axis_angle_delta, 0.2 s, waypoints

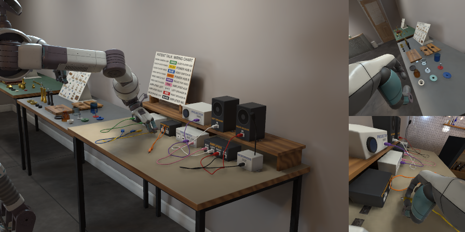R 821 -165 821, 35 -7 -94, -17 -99 1, 0, tips 26 43 133, 30 69 135, 9 56 78. L 569 513 1037, 25 0 -97, 0 -100 0, 11, tips 24 -36 133, 26 -80 135, 8 -54 93. Base. Camera -507 -2199 1571, 57 78 -26, 81 -59 0

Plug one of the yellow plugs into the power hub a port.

right position: 3.9 0.3 0.0; rotation: -0.08 0.49 0.87 2.9; gripper: 0.1; thumb: 0.2 1.2 -0.6; index: 0.1 -1.2 -0.7; middle: 0.0 0.0 0.0
left position: 0.0 0.1 0.0; rotation: 0.26 -0.68 -0.69 0.4; gripper: 1.1; thumb: 0.0 0.0 0.0; index: 0.0 0.0 0.1; middle: 0.0 0.0 0.0
base: 0.0 0.0 0.0
